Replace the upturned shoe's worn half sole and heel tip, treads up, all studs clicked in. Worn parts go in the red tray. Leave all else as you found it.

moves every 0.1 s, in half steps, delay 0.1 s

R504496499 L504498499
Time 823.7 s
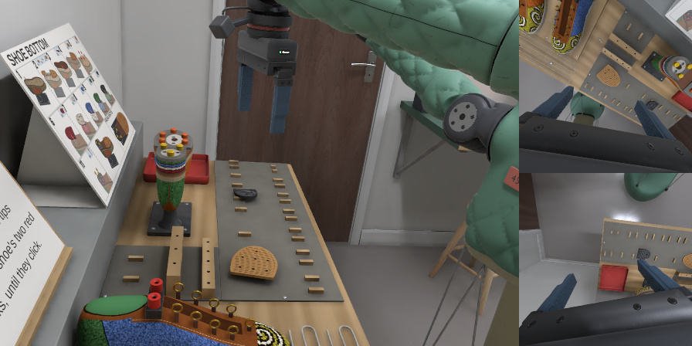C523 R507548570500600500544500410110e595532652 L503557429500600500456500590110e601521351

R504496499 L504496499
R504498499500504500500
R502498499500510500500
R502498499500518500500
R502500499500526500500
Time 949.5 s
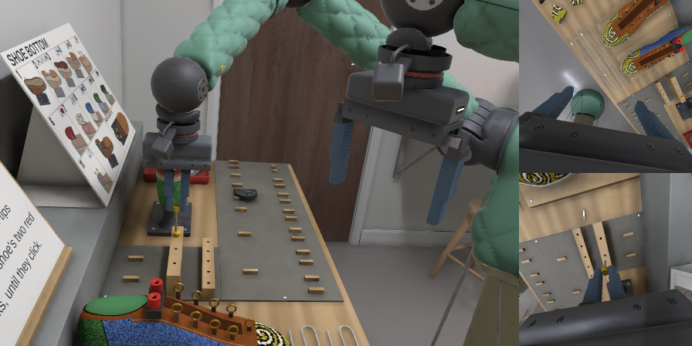C523 R471604431500600500401500489012e520505541 L537557366500600500426500567110e658520329

R503518501
hold
hold
hold
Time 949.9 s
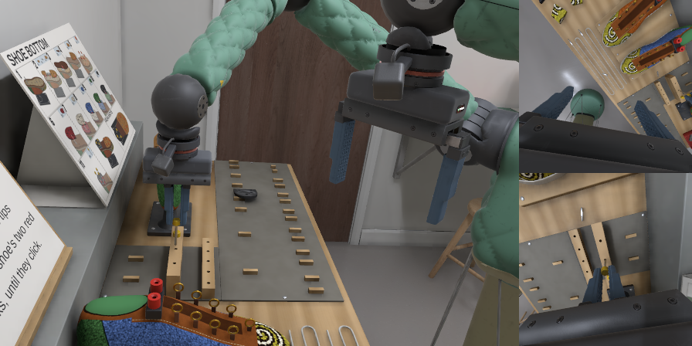C523 R471607431500600500401500489012e519506540 L538556366500600500426500567110e658520329

R503498501
R503502501
R503506503
R503506503
R503506501
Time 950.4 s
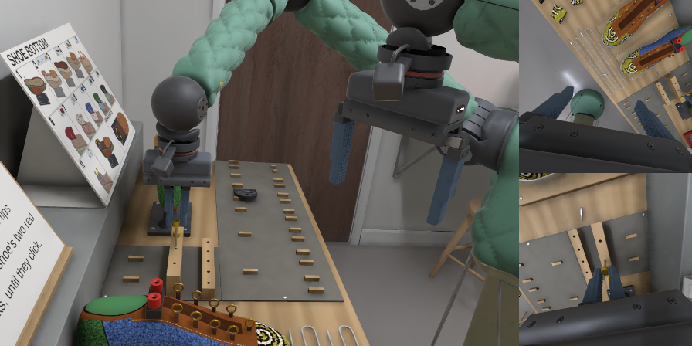C523 R471609431500600500401500489012e519506540 L538557366500600500426500567110e658520329

R504506499
R504506499
hold
R503498501
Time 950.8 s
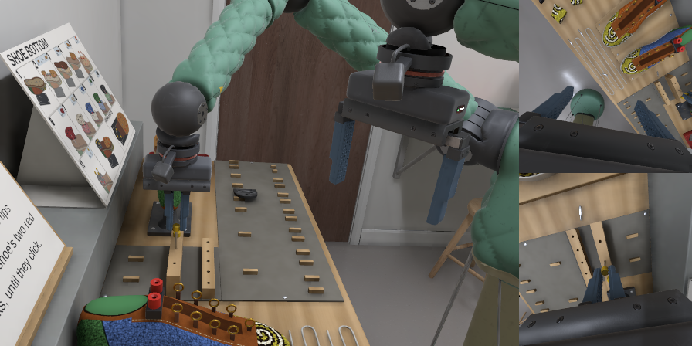C523 R471611431500600500401500489012e519507540 L538556366500600500426500567110e658520329

hold
hold
R504516501
R504536499
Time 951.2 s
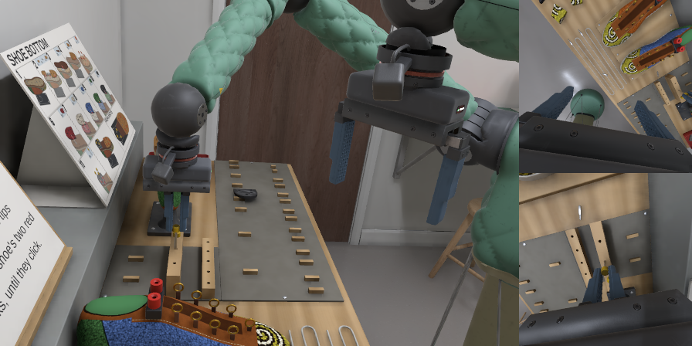C523 R471611431500600500401500489012e518507540 L538556366500600500426500567110e658520329

R503544501
R503536501500500500512
R503520501
hold
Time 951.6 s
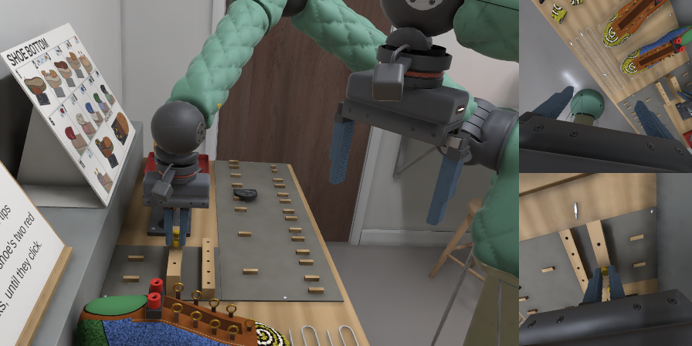C523 R471620431500600500401500489025e516509538 L537557366500600500426500567110e658520329

hold
R504492501
R503476501
R501452504
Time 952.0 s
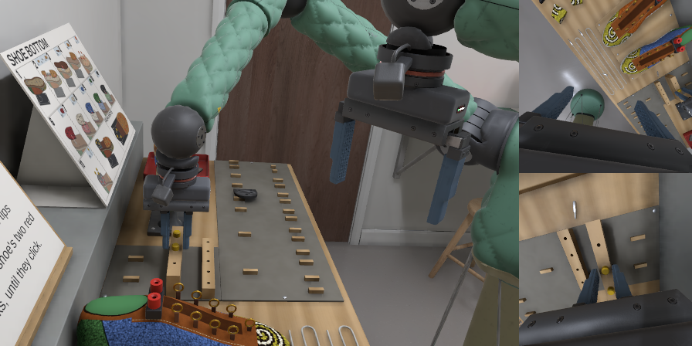C523 R471620431500600500401500489024e517509538 L538556366500600500426500567110e658520329

R498422515
R496404528e513490529
R491398545e515494541
R487400559
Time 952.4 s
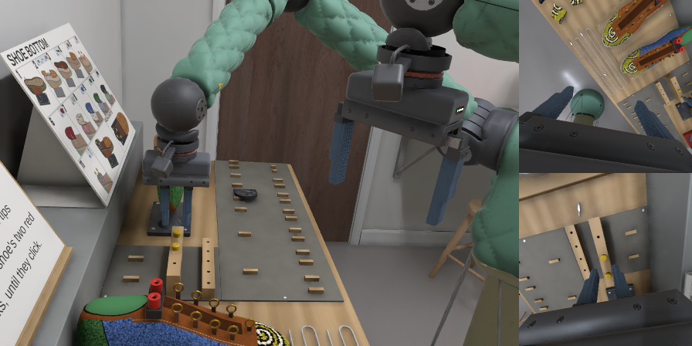C523 R470604435500600500401500489024e521506547 L538556366500600500426500567110e658520329

R482406569
R481414575
R481430579
R481446579
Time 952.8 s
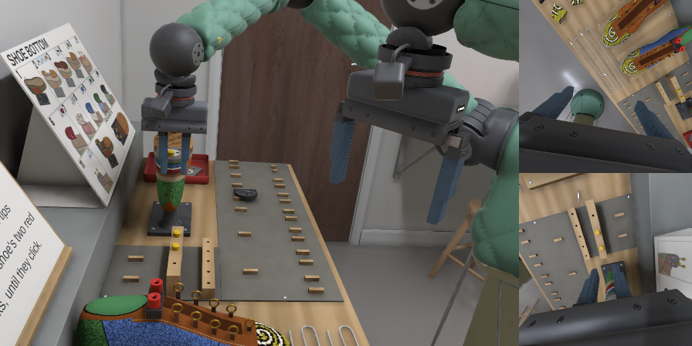C523 R466586449500600499401500489024e526506562 L538556366500600500426500567110e658521329

R484476568
R491508545
R496528522
R500532506
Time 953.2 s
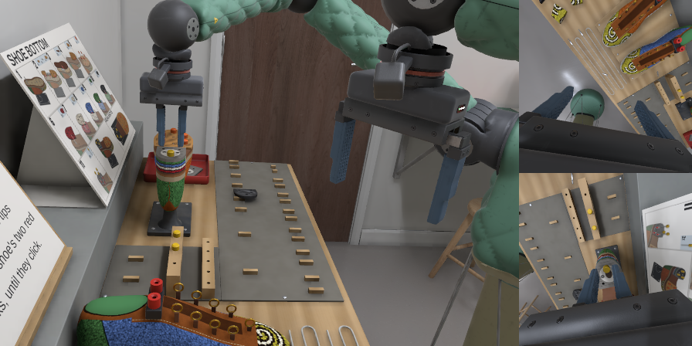C523 R463583462500600499401500489024e528509570 L538556366500600500426500567110e658521329

R504520501
hold
hold
hold
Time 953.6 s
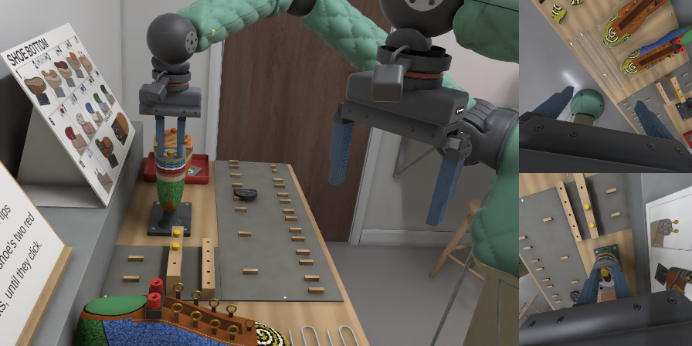C523 R463587462500600500401500489024e527510570 L538557366500600500426500567110e658521329

hold
hold
R502498499
R503496497
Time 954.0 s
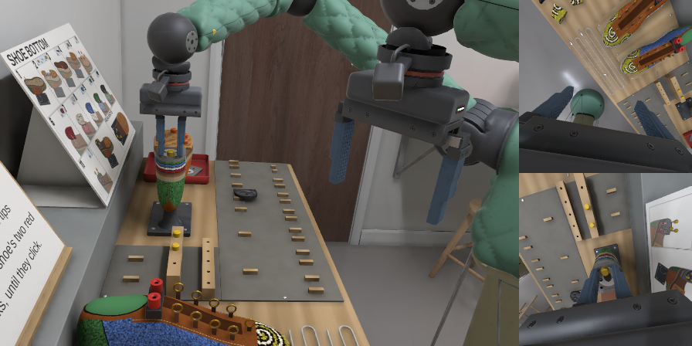C523 R463588462500600500401500489024e527510570 L538556366500600500426500567110e658521329

R504496499
hold
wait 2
R503496501500500500475
hold
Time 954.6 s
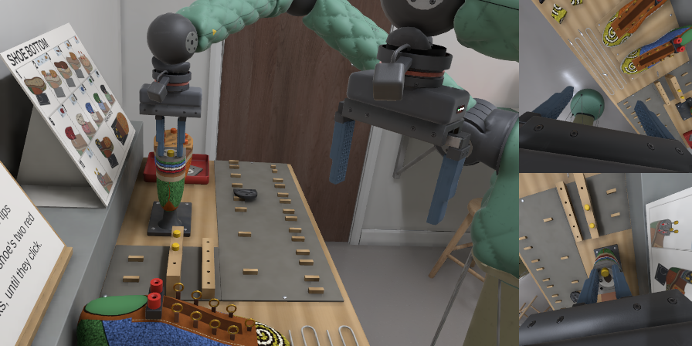C523 R463588462500600500401500489024e527510570 L538556366500600500426500567110e658521329

hold
R503496501
R503492501
R503478501
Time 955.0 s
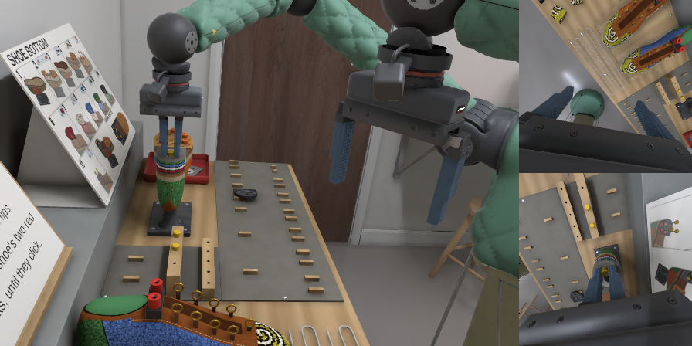C523 R463588462500600500401500489012e527510570 L538556366500600500426500567110e658521329

R503460501
R504442501
R506430498
R506438492
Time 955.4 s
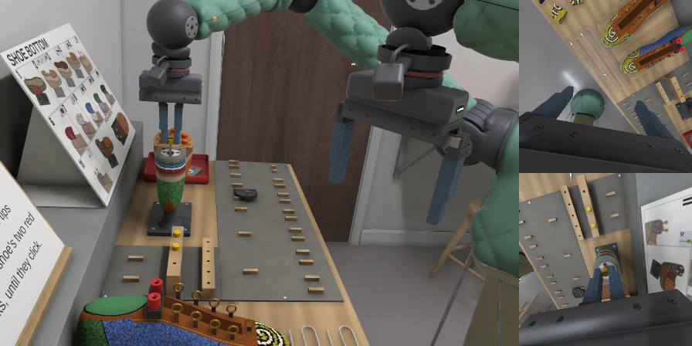C523 R463577462500600500401500489012e529507570 L538556366500600500426500567110e658521329

R508460479
R513490454
R520514429
R523536413
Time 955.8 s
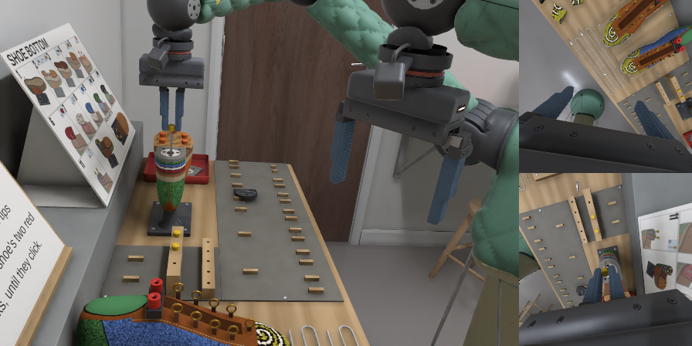C523 R465574453500600500401500489012e529502562 L538556366500600500426500567110e658521329

R526546408
R524552411
R524556417
R523564419e467512408
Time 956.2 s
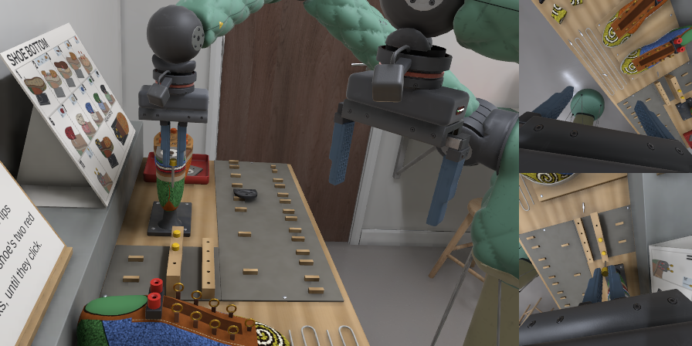C523 R469586435500600501401501489012e525499545 L538556366500600500426500568110e658521329

R520570424e466520410
R518574436e468524418
R514574452e471526427
R510558472e478524448
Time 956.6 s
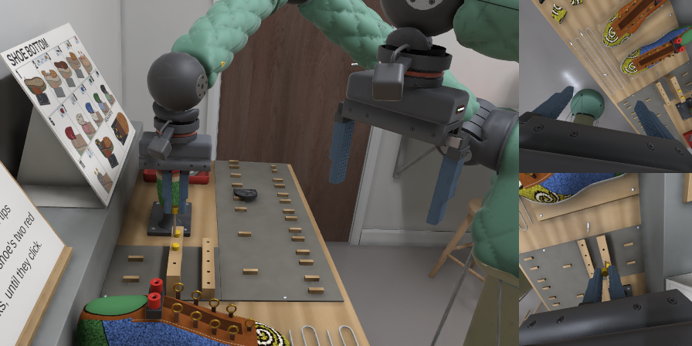C523 R472601421500600500401501489012e520502531 L537557366500600500426500568110e658520329

R506540492e481524466
R504516501e487518479
Re490514482
hold
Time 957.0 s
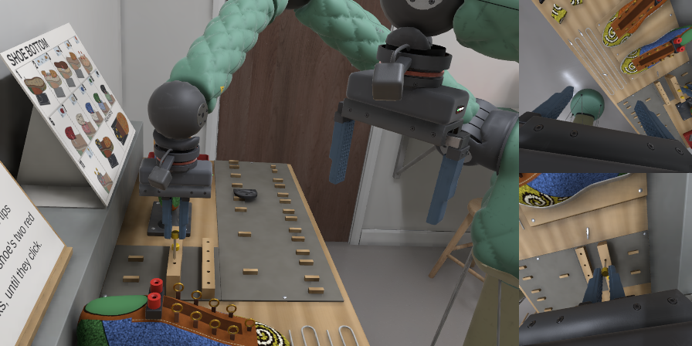C523 R473607420500600500401500489012e519504529 L538556366500600500426500568110e658520329

hold
R502498499
R503502501
R503506501
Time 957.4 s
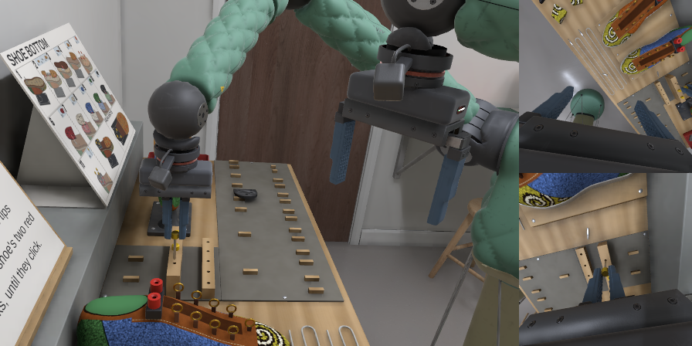C523 R473608419500600500401500489012e519504529 L538557366500600500426500567110e658521329

R503508501
R503508501
R503506501
R503508501
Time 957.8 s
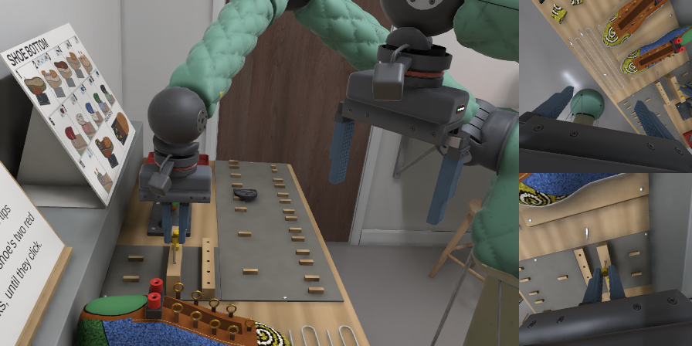C523 R472610420500600500401500489012e518505529 L538556366500600500426500567110e658521329

hold
hold
hold
hold
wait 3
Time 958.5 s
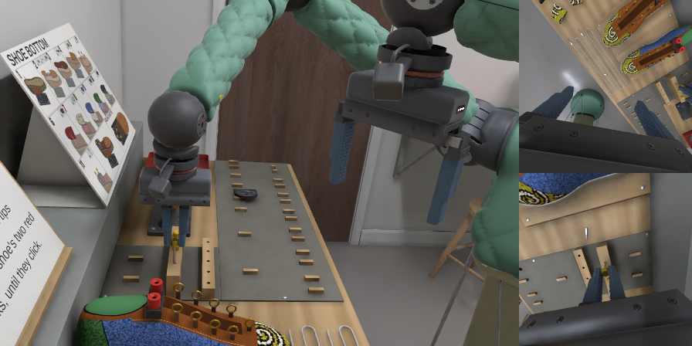C523 R472611420500600500401500489012e518505528 L538556366500600500426500567110e658521329

R504516501
R504536501
R503544501
R503536501501500502512
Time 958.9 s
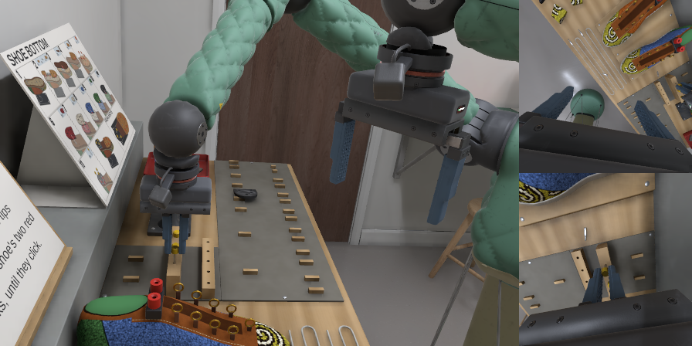C523 R473617420500600500401500489012e517507527 L538556366500600500426500567110e658521329

R503518501
hold
R504496501
R504492501
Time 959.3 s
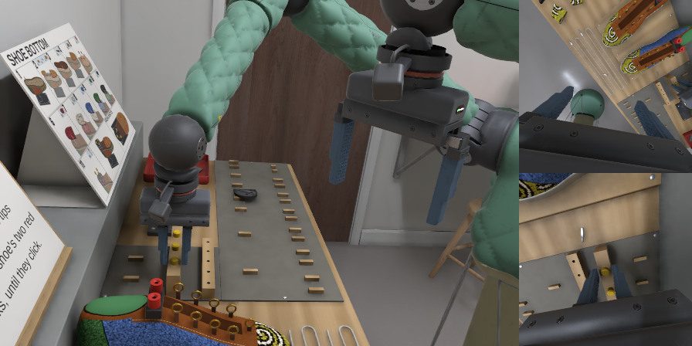C523 R473620420500600500401500489024e516507526 L538556366500600500426500567110e658520329

R503476501
R502454506
R497430524
R493414546
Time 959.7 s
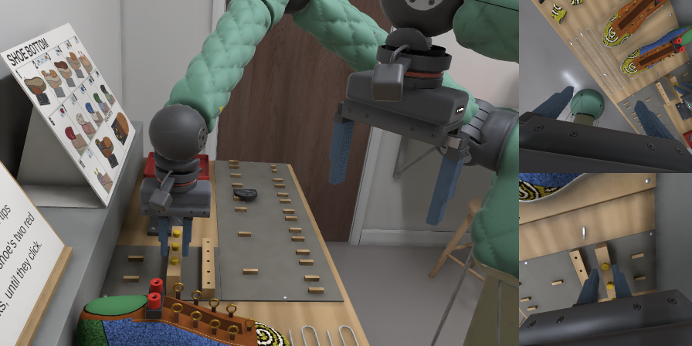C523 R472613422500600500401500489024e518505530 L537557366500600500426500568110e658520329

R489412566
R486416578500500500540e511502568
R484424584500500500540
R483430587502500499540
